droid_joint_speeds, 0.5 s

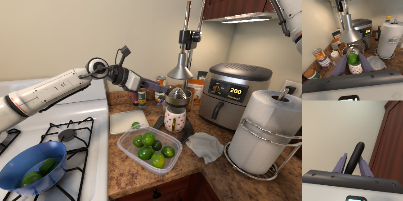R joints 109 14 -38 37 -126 30 -14, 778 -197 1608, 91 27 30, 22 -96 18, 44. L joints 88 27 -73 76 -76 42 -21, 655 -43 1174, 43 -81 -41, -88 -47 0, 49. Torso joints 381. Base. Head 0 29. Camera 161 0 1378, 88 0 -48, 0 -100 0

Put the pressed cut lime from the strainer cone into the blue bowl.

[0.00, 0.00, 0.00, 0.00, 0.00, 0.00, 0.00, 0.66, 0.02, 0.72, -0.06, 0.77, -0.15, 0.09, 0.43, 0.63, 0.000, 0.000, 0.000, 0.000, 0.00, 0.00]
